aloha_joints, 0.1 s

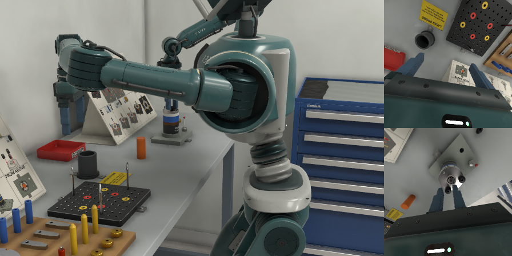R joints 17 121 -34 127 -72 62 59, 280 -432 134, 0 0 -100, -65 -76 0, 23. L joints 102 15 -94 82 -79 91 -113, 483 21 188, 0 0 -100, 0 100 0, 110. Torso joints 402. Base. Camera 28 1324 570, 10 -95 -28, -99 -10 1
[1.774, 0.262, -1.634, 1.440, -1.376, 1.586, -1.967, 1.00, 0.303, 2.120, -0.597, 2.220, -1.261, 1.084, 1.032, 0.21, 0.402, 0.000, 0.000, 0.000]

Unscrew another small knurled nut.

[1.774, 0.262, -1.634, 1.439, -1.376, 1.586, -1.967, 1.00, 0.247, 2.165, -0.580, 2.219, -1.224, 1.031, 1.498, 0.21, 0.402, 0.000, 0.000, 0.000]
